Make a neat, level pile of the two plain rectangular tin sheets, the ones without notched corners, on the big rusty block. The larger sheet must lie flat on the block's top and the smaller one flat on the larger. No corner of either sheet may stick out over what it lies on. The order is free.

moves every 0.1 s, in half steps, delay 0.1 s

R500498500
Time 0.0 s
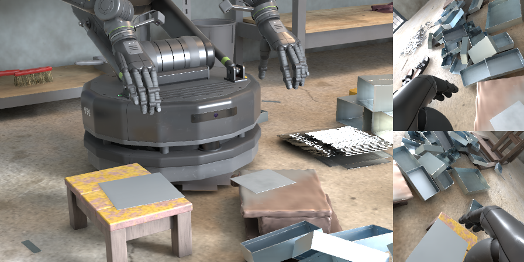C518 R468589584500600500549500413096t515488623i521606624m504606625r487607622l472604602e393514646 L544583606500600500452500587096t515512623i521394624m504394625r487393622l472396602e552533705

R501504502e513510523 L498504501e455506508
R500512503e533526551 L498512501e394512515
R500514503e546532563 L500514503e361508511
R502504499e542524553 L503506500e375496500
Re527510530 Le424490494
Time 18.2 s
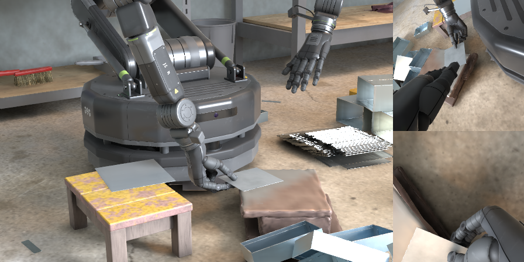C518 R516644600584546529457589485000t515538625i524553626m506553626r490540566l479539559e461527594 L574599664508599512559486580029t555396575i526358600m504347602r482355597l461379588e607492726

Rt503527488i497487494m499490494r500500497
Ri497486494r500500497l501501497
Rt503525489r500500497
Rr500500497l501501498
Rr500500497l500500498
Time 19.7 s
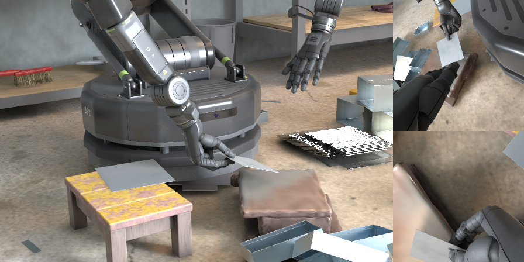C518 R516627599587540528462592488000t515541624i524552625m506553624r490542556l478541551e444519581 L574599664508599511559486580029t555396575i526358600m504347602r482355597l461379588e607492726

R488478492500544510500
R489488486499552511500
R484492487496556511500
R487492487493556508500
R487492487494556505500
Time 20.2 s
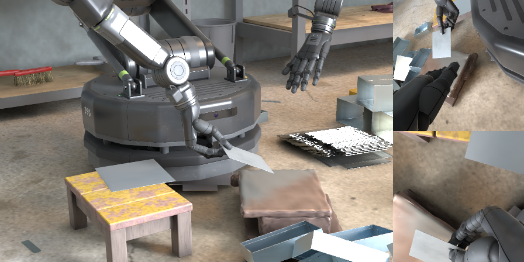C518 R513621595588547493453588504000t515541624i524552625m506553624r490543556l478542551e431521586 L574599664508599512559486580029t555396575i526358600m504347602r482355597l461379588e608492726

R489494486491556502500
R489494486490556500500
R490494487489556496500
R492494486489556493500
R492496486488556492500
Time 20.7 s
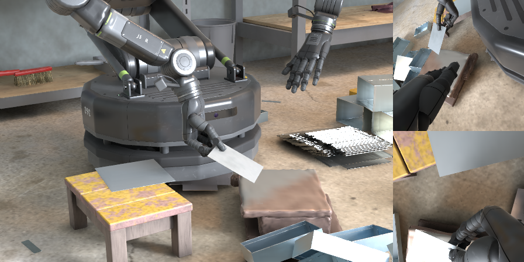C518 R510619589572546449458588520000t515541624i524552625m506553624r490543556l478542551e427529601 L574599664508599511559486580029t555396575i526358600m504347602r482355597l461379588e608492726

R492496486486554488500
R492496486486552486500
R492496483485550484500
R493496485486550483500
R493498491489550480500
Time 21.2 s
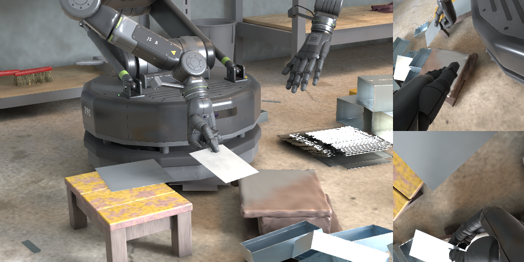C518 R506618583543532416479594525000t515541624i524552625m506553624r490543556l478542551e432535615 L574599664508599511559486580029t555396575i526358600m504347602r482355597l461379588e608492726

R491496495499548483500
R488494502510548487500
R488494507518550488500
R486496511520552489500
R485494510521552491500
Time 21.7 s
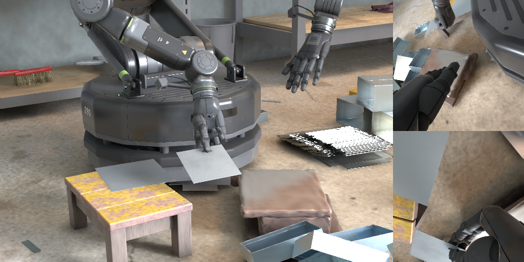C518 R502617582506531405504595531000t515541624i524552625m506553624r490543556l478542551e437537623 L574599664508599511559486580029t555396575i526358600m504347602r482355597l461379588e608492726

R486494508521552494500
R488494507517554496500
R486496508514554499500
R485496507512554498500
R485496507508556501500
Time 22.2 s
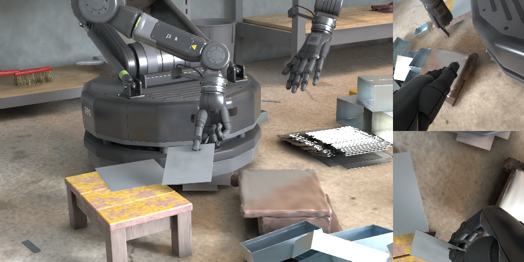C518 R496617585465547419527588539000t515541624i524552625m506553624r490543556l478542551e443538628 L574599664508599511559486580029t555396575i526358600m504347602r482355597l461379588e608492726

R485496507508556504500
R485496504507556505500
R484498505503556508500
R484500505502556509500
R484498505499554511500e534494473
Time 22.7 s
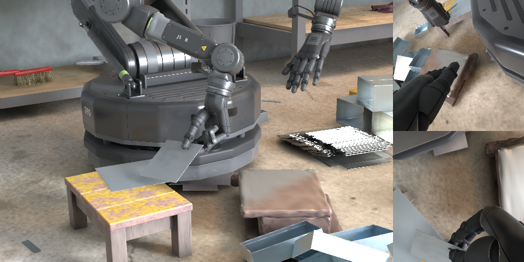C518 R491617588430549449541587527000t515541624i524552625m506553624r490543556l478542551e453538629 L574599664508599511559486580029t555396575i526358600m504347602r482355597l461379588e608492726

R483498504497552512500e526492456
R486498501496544511500t504525489m499490495e520492458
R490500500498530507500e514496473
R494498502498516504500e509498485
R496498501500506503500
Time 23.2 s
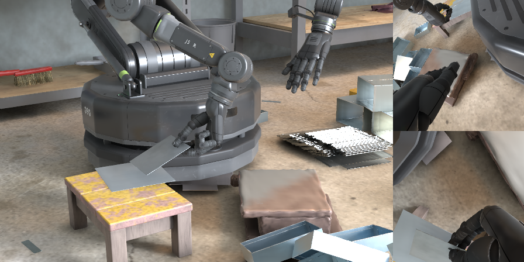C518 R487617590411541481541591509000t515541624i524552625m506553624r490543556l478542551e460536621 L574599664508599511559486580029t555396575i526358600m504347602r482355597l461379588e607492726

hold
R500500500
hold
hold
R500504500499500498500
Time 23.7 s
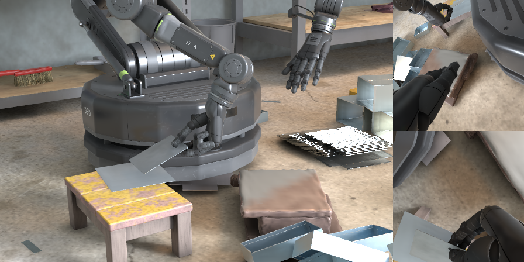C518 R486617590410540484540592508000t515541624i524552625m506553624r490543556l478542551e460536621 L574599664508599511559486580029t555396575i526358600m504347602r482355597l461379588e607492726

R500512500500500497500
R498528501501500494500e504498489
R497538500502500493500e505498481
R496546501501500492500e511496481
R497546500501500492500e516494482
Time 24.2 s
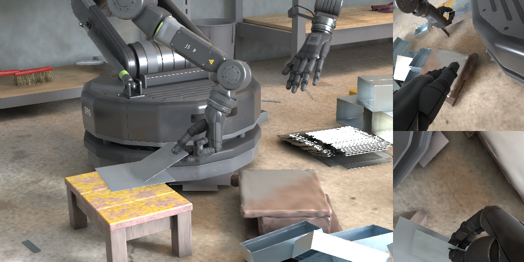C518 R486622590411543484542590508000t515541624i524552625m506553624r490543556l478542551e461535619 L574599664508599511559486580029t555396575i526358600m504347602r482355597l461379588e607492726

R497540500e519492482
R496532498e519492479
R494522499e512494486
R492514499e503496490
R492508499500502497500e494498492
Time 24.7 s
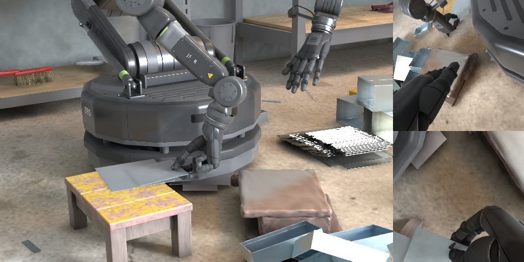C518 R485632590413546484545589508000t515542624i524553626m506554625r490543556l478542551e466533614 L574599664508599511559486580029t555396575i526358600m504347602r482355597l461379588e608492726

R493502498e491500492
R496500498500500497500
hold
hold
Rt503519493i497489496m499492496
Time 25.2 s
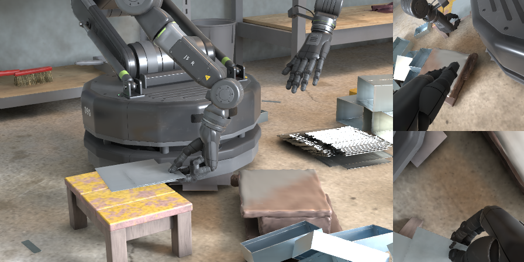C518 R484633590413547484546588508000t515541625i524554626m506554625r490543556l478542551e465533613 L574599664508599511559486580029t555396575i526358600m504347602r482355597l461379588e607492726

Rt501506498i499496499m500497499
Rt500499500i500501500m500501500
Rt500499500m500501500
Rt500499499i500502499m500502499
R500500500500500500500t500499500i500502500m500502500
Rt500494500i500506500m500505500r500499501l500499501
R500498500t500488500i500510500m500510501r500499502l500500503
Rt500488499m500508500r500498506l500499504
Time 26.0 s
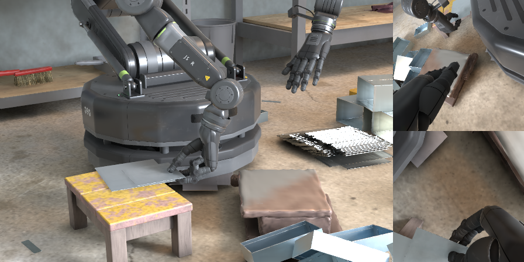C518 R484633590413547484546588508006t515537625i524557626m506558625r490543556l478542551e466533613 L574599664508599511559486580029t555396575i526358600m504347602r482355597l461379588e607492726

Rt500494500r500499504l501497504
Rt500499500i500501500m500501500r500497504l501498505
Rr500498503
Rt500501500r500499503
Rt500501500l500500502
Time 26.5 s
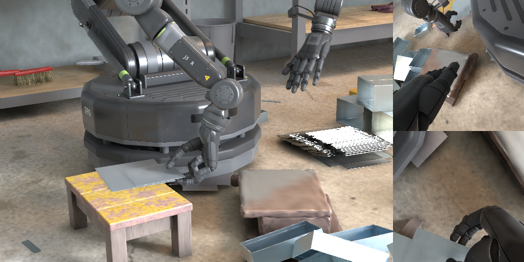C518 R484633590413547484546588508023t515527624i524565626m506566625r490539563l479539558e465533613 L574599664508599511559486580029t555396575i526358600m504347602r482355597l461379588e608492726

Rr500501502
R497498502
R491498505500500503500
R483500508
R480500511498500504500
R477500513498500504500
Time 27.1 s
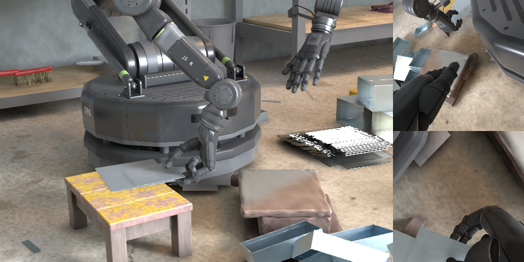C518 R482633591412546484545589508022t515528624i524565626m506566625r490540566l478539560e464534613 L574599664508599511559486580029t555396575i526358600m504347602r482355597l461379588e608492726

R478500515499500506500
R478500515499500506500
R479498512499500506500
R480500511
R488500507500500503500
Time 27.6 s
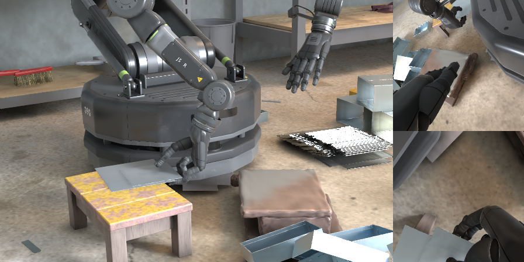C518 R476633594410541484541591508022t515528624i524565626m506566625r490540566l478539560e460535615 L574599664508599511559486580029t555396575i526358600m504347602r482355597l461379588e608492726

R494500505
R498498501
hold
hold
Rt500503500i500497500m500497500
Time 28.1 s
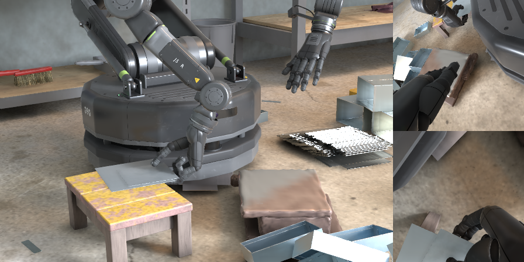C518 R474633595410540484540592507022t515528624i524565626m506566625r490540566l478539560e459535616 L574599664508599511559486580029t555396575i526358600m504347602r482355597l461379588e608492726

Rt500505500i500494500m500495500
Rt500505500m500495500
Rt500505500i500494500m500495500
Rt500504500i500494500m500495500
Rt500504500i500494500m500495500
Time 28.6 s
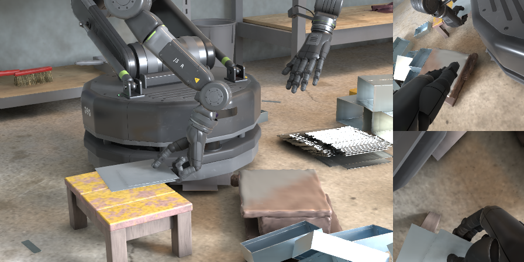C518 R474633595410540484540592507009t515534624i524558626m506559625r490540566l478539560e459535616 L574599664508599511559486580029t555396575i526358600m504347602r482355597l461379588e607492726

Rt500504500i500494500m500495500
Rt500505500i499497500m500495500
Rt500502500m500497500
Rt501510496i498493497m500496497r500500499l501500499
Rt502519492i497489495m499492495r500500497l501500497
Rt503526488i497486494m499489493
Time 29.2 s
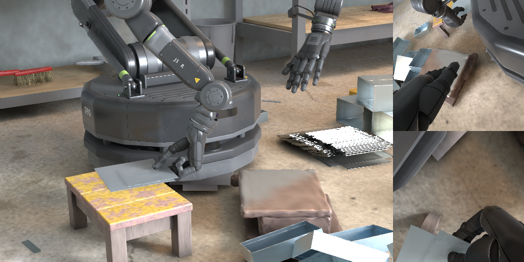C518 R474633595410540484539592507001t515538625i524553626m506553626r490540565l479539560e459535616 L574599664508599511559486580029t555396575i526358600m504347602r482355597l461379588e607492726

Rt503524489r500500497l501500497
Rr500500497l501500497
R500492500
R500484500r500500497l500500498
R500464500500500503500
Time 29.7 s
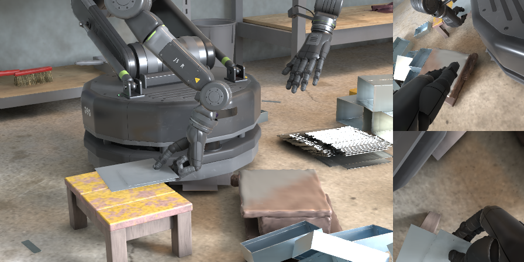C518 R474633595410540484539592507000t515540624i525552626m507553625r490540561l480539555e459535616 L574599664508599511559486580029t555396575i526358600m504347602r482355597l461379588e607492726

R500446500499498508500r500501497l500500498
R503436498499494511500
R508436494499488511500
R517454486500474503500r499501499l500501499
R522474480502460496500
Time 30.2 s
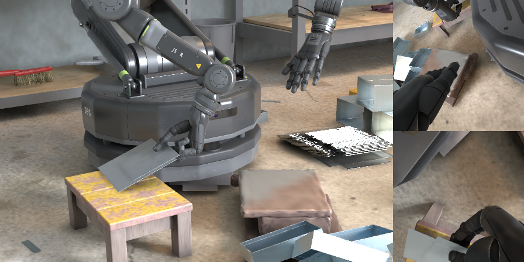C518 R475620594409535480534594508000t515539624i525550625m507553624r491540557l479539553e451536616 L574599664508599511559486580029t555396575i526358600m504347602r482355597l461379588e608492726

R525488477502450493500
R527492473501448492500t504525489i496490496r500502499l500501499
R527494473499446493500
R526494472499446496500
R526496472496446498500
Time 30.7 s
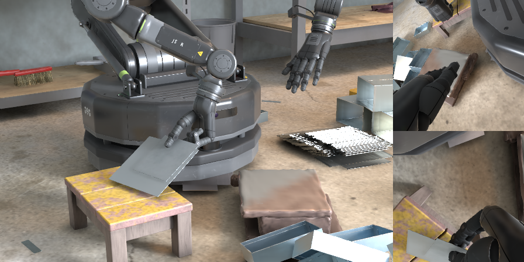C518 R483616586427540445533592523000t514539624i523551625m507552624r490543556l478541551e446535613 L574599664508599511559486580029t555396575i526358600m504347602r482355597l461379588e608492726

R526496472493448498500
R524498473491448502500
R526496472490448503500
R525496470487448506500e497492474
R525498470485448507500
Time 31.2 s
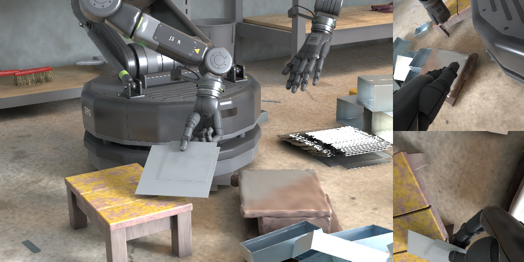C518 R491616578461536415519593531000t514539624i523551625m507552624r490543556l478541551e443534608 L574599664508599511559486580029t555396575i526358600m504347602r482355597l461379588e608492726

R523500471485450510500
R523500477487450510500
R519502492495450509500
R516506510505452509500
R516510523513452507500
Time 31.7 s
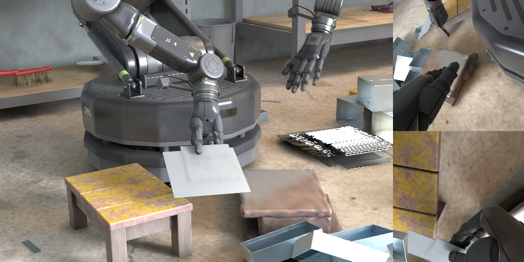C518 R498616571501525403499597525000t514539624i523551625m507552624r490543556l478541551e442532603 L574599664508599511559486580029t555396575i526358600m504347602r482355597l461379588e608492726

R514512527515450506500
R514512527514448504500
R512514528512448503500
R514514527510448503500
R514514524507448499500
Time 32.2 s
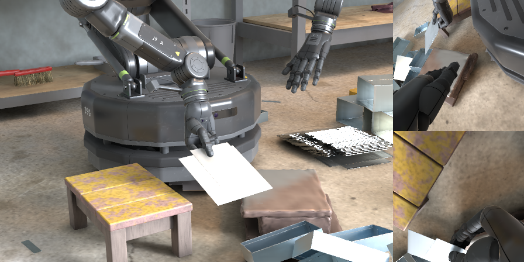C518 R504620579541537417480593531000t514539624i523551625m507552624r490543556l478541551e436529597 L574599664508599511559486580029t555396575i526358600m504347602r482355597l461379588e608492726

R516514526505446496500
R513514526502446496500
R516514526501448494500e501488482
R517516525498448491500e503492488
R519516523496448488500
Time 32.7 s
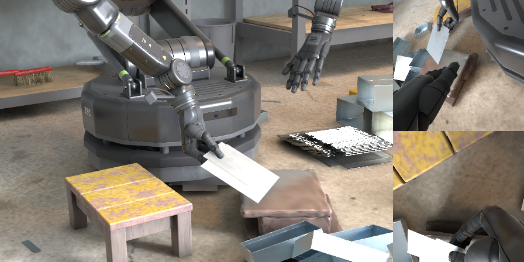C518 R509624587575538446469593522000t514539624i523551625m507552624r490543556l478541551e434526592 L574599664508599511559486580029t555396575i526358600m504347602r482355597l461379588e607492726

R514520524496450488500
R513528520497460492500
R510536513498474497500t505525489m498491496l500501500
R508546507498486501500
R501552502501496507500
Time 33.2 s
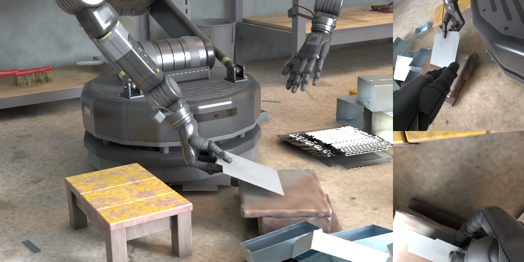C518 R514630593593530477471595508000t514539624i523551625m506552624r490543556l478541551e436528596 L574599664508599511559486580029t555396575i526358600m504347602r482355597l461379588e607492726

R504548499
R506540498501500504500
R506530501e530518548
R506522498e530512535
R506514498e524506517
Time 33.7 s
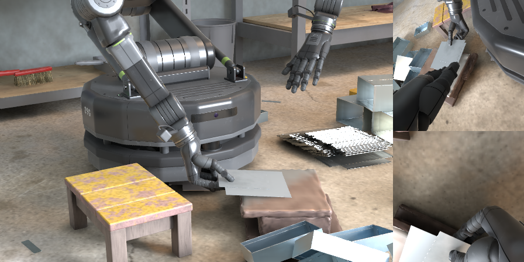C518 R515642593592534479467594508000t514540624i523552626m505553625r490543556l478542551e444534608 L574599664508599511559486580029t555396575i526358600m504347602r482355597l461379588e607492726

R504508499500502503500e517502502
Re509500498
hold
hold
hold
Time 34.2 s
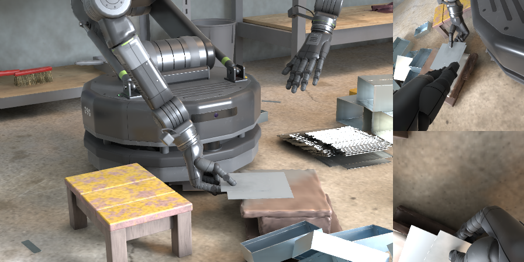C518 R516644593591534479466594508000t515540624i523552626m505553625r490543556l478542551e447535610 L574599664508599511559486580029t555396575i526358600m504347602r482355597l461379588e608492726

hold
R500500500500502500500
R500500500500504500500
R501500502500508500500t504523489i498487494
R501500502500512500500
R501500502501512502500
R500500500500508503500t502523490i495488495
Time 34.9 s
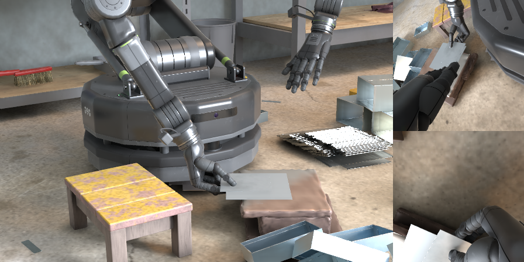C518 R516644593590534473467594510000t515540623i526552626m505553625r490543556l478542551e447535611 L574599664508599511559486580029t555396575i526358600m504347602r482355597l461379588e608492726

hold
hold
hold
hold
R500500500500498500500i497486494
R500500500500494500500
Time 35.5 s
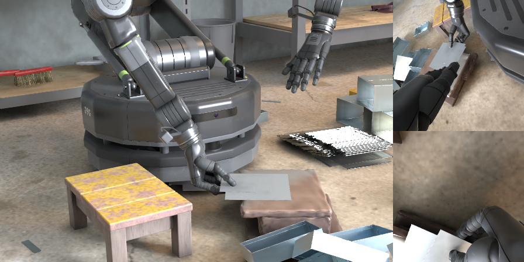C518 R516644593589535471467594510000t515540623i524553626m505553625r490543556l478542551e448535611 L574599664508599511559486580029t555396575i526358600m504347602r482355597l461379588e608492726

R498500501500492500500
hold
R500498500500496500500
hold
hold
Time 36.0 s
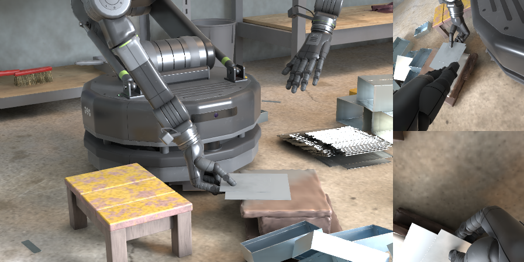C518 R516644593591535475467594509000t515540624i525552626m505553625r490543556l478542551e447535611 L574599664508599511559486580029t555396575i526358600m504347602r482355597l461379588e608492726

hold
R499500498t501517493i497490496m501493496
Rt500506498i499497499m500497499
Rt500499500i500501500m499500500
Rt500499500i500501500m499501500
Rt500499500i500502500m500502500
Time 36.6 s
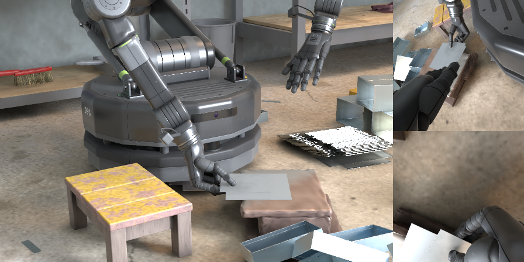C518 R516644593591535475466594509000t515539624i525554626m505554626r490543556l478542551e447535611 L574599664508599511559486580029t555396575i526358600m504347602r482355597l461379588e608492726

Rt500498500i500502500m500502500
Rt500494500i500507500m500506500r500499501l500499501
Rt500489500i500513500m501509500r500499502l500500503
Rt500492500i499509499r500498506l500499504
Rt500496500r500499504l501498506
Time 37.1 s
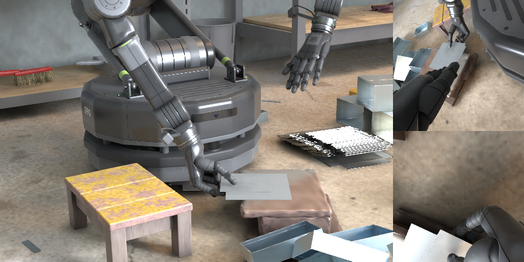C518 R516644593591535476466594509014t515532624i525561626m505561626r490542557l478541552e447535611 L574599664508599511559486580029t555396575i526358600m504347602r482355597l461379588e608492726

Rm501502500r500497504
Ri499500500r500498503l500500502
Rr500499503l500500502
hold
hold
R494498502r500501501
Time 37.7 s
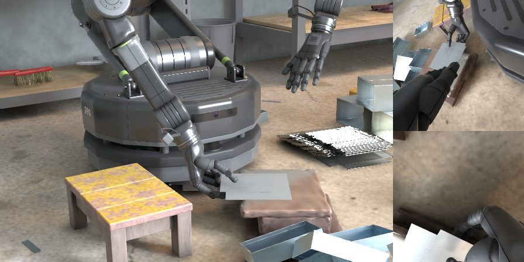C518 R516644593590535476466594509023t515528624i524566625m506565626r490539564l478540559e447535611 L574599664508599511559486580029t555396575i526358600m504347602r482355597l461379588e608492726

R485498504r500501501
R471500508r500501501
R460498511
R460488511
R466476509499500498500
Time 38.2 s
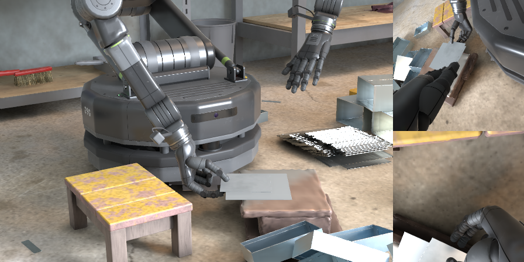C518 R510644594590535475466594509023t515528624i524566625m506565626r490540566l478540559e442535611 L574599664508599511559486580029t555396575i526358600m504347602r482355597l461379588e608492726

R478456505
R488442504502502499500
R496438501509512498500
R502444506519526495500
R509456508531546493500
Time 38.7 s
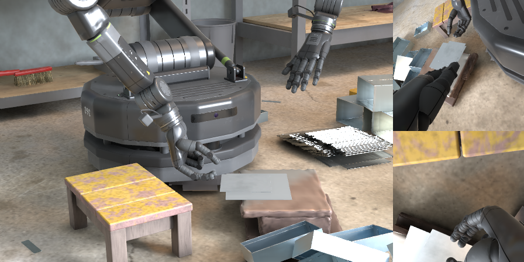C518 R505632596589535472468594514023t515528624i524566625m506565626r490540566l478540559e431529599 L574599664508599511559486580029t555396575i526358600m504347602r482355597l461379588e608492726

R515468509541564490500
R519478508548574490500
R522480508550576489500
R523480507548576490500
R521480507548576490500
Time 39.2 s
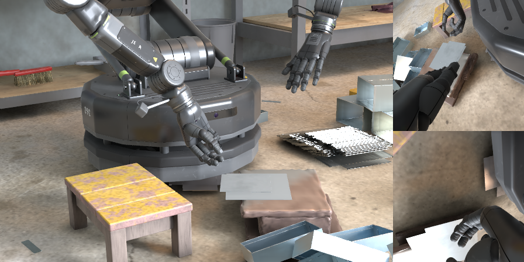C518 R509625596565546440498580560023t515528624i524566625m506565626r490540566l478540559e427527598 L574599664508599511559486580029t555396575i526358600m504347602r482355597l461379588e608492726

R522480503549578491500
R522482503548576493500
R524488501548578493500
R521496501548578493500
R520504497545578492500
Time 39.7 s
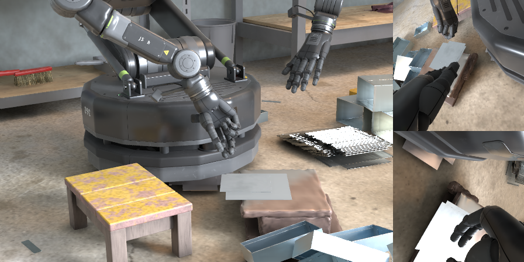C518 R513622597523572435552547571023t515528624i524566625m506565626r490540566l478540559e428530603 L574599664508599511559486580029t555396575i526358600m504347602r482355597l461379588e608492726

R520508497545576492500
R520508497548578493500
R518508493546578494500
R516510495547578495500
R516512495545576495500
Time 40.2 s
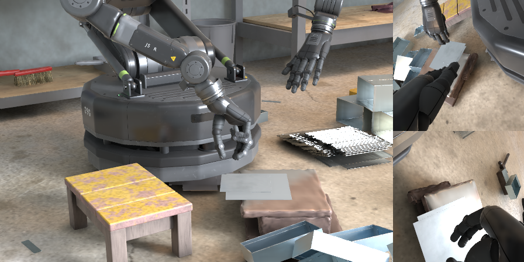C518 R517626597491594467593520532023t515528624i524566625m506565626r490540566l478540559e433534612 L574599664508599511559486580029t555396575i526358600m504347602r482355597l461379588e608492726

R515516493540570496500
R510526497532556498500e531506513
R508526497519534498500e524502498
R503524498509516498500
R500514500
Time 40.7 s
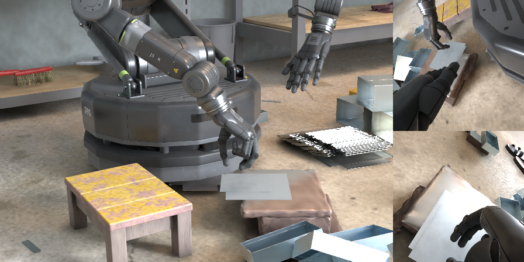C518 R519632597486599501598514489023t515528624i524566625m506565626r490540566l478540559e441536616 L574599664508599511559486580029t555396575i526358600m504347602r482355597l461379588e608492726

hold
hold
hold
Rt506503501i501505501m500501500
Rt529516497i502528500m500516503r500499508l501499502
Rt547534484i503554490m500541504r498512538l499501519
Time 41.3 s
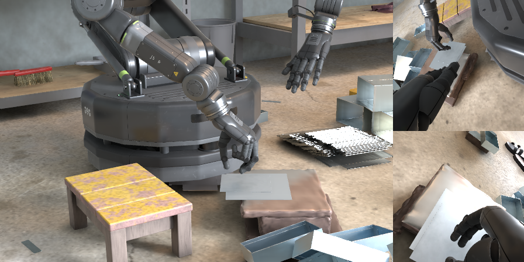C518 R519633597486599502598514489023t519530625i524569626m506566626r490540566l478539560e442536616 L574599664508599511559486580029t555396575i526358600m504347602r482355597l461379588e608492726

Rt543550467i502562477m499567490r493556553l491526542
Rt517555457i500543476m498569472r493599524l482571532
Rt492544465i500521484r495589492l483577506
Rt488524480i500509492m499517485l488549486
Rt495508493i500506494m500504495l499516489
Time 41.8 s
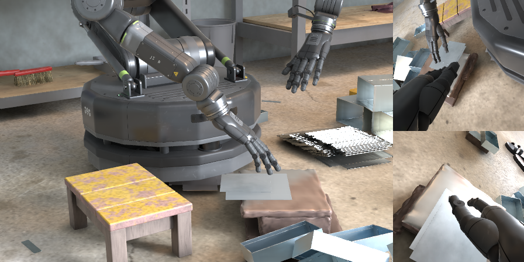C518 R519633597486599501598514489032t562598578i526639602m505651604r483638605l461611596e442536616 L574599664508599511559486580029t555396575i526358600m504347602r482355597l461379588e608492726

Rt496503499i500503496r500504495l500508492
R500508500
R499522498t496501501
R498536501t498501500
R498542501
